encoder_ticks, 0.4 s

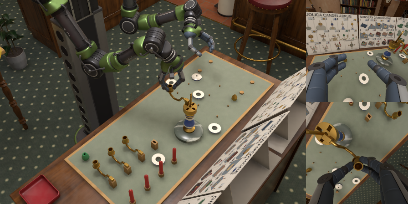R joints -20 21 109 14 -95 159, 555 -24 228, -1 -5 -100, -69 -72 5, 11, tips 0 -14 144, 12 14 147, -12 15 146. L joints 30 -10 124 72 -96 41, 520 252 236, 88 -23 -42, -25 -97 0, 50, tips 0 34 146, 12 -33 146, -12 -34 147. Torso joints 718. Base. Camera 1182 -725 1112, -50 48 -72, 72 70 -4
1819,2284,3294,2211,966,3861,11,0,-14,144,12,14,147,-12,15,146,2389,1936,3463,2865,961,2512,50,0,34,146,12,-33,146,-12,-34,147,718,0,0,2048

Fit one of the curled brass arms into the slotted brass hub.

1819,2280,3292,2211,973,3859,0,0,8,134,12,-7,137,-12,-4,138,2389,1936,3462,2865,961,2512,51,0,34,146,12,-33,146,-12,-34,147,718,0,0,2048
